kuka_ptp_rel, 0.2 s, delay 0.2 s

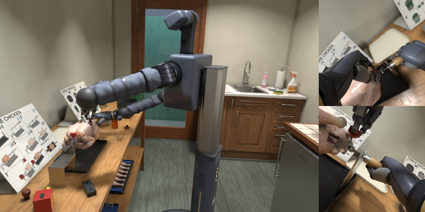R joints 46 12 -80 71 -37 -19 96, 608 131 77, 43 46 -78, 63 46 62, 0, tips 46 77 89, 20 38 69, 5 37 67, -9 34 62, -20 32 59. L joints 67 49 -80 114 36 -87 86, 540 214 179, 0 0 -100, -94 -35 0, 4, tips 16 -33 125, 16 -61 126, 6 -44 74, -10 -41 66, -22 -39 59. Torso joints 821. Base. Camera -395 1115 613, 45 -85 -27, -88 -48 4

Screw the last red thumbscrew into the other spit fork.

R: PTP_REL {A1 0.02, A2 0.00, A3 -0.05, A4 0.04, A5 0.02, A6 -0.06, A7 -0.01}
L: PTP_REL {A1 -0.06, A2 1.45, A3 -0.10, A4 0.49, A5 0.49, A6 4.03, A7 -4.44}
L: GRIP(1.3)
